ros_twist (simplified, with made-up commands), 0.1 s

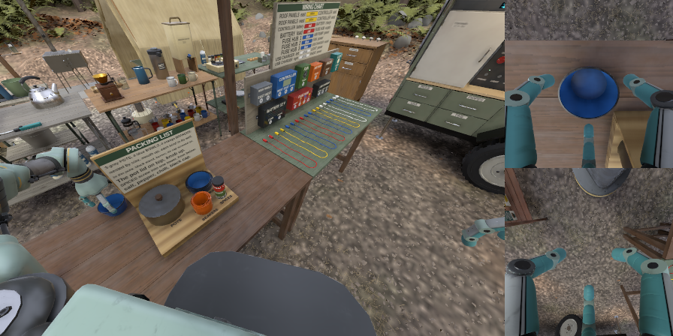R 313 -410 347, 0 0 -100, 94 34 0, 77, tips 0 -47 147, 41 24 146, -40 23 146. L 367 704 64, 0 0 -100, 100 -5 0, 113, tips 0 65 146, 56 -32 146, -56 -32 146. Base. Head 13 45. Camera 104 21 673, 69 15 -71, 22 -98 0

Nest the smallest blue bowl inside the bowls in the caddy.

right_twist: {linear: {x: 0.000, y: 0.000, z: 0.000}, angular: {x: 0.00, y: 0.00, z: 0.00}}
right_gripper: {position: 0.078}
right_thumb: {thumb_x: 0.000, thumb_y: 0.000, thumb_z: 0.000}
right_index: {index_x: 0.000, index_y: 0.000, index_z: 0.000}
right_middle: {middle_x: 0.000, middle_y: 0.000, middle_z: 0.000}
left_twist: {linear: {x: 0.000, y: 0.001, z: -0.036}, angular: {x: 0.00, y: 0.00, z: 0.00}}
left_gripper: {position: 0.113}
left_thumb: {thumb_x: 0.000, thumb_y: 0.000, thumb_z: 0.000}
left_index: {index_x: 0.000, index_y: 0.000, index_z: 0.000}
left_middle: {middle_x: 0.000, middle_y: 0.000, middle_z: 0.000}
cmd_vel: {linear: {x: 0.000, y: 0.000}, angular: {z: 0.00}}
head: {pan: 0.00, tilt: 0.00}
